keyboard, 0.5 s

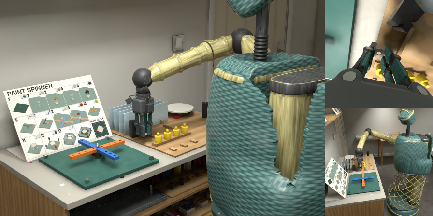R -85 669 1854, 0 100 -1, 71 1 70, 23. Base. Camera 731, 0 29 96, 100 1 0

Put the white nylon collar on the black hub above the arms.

> a91 r46 s87 x6
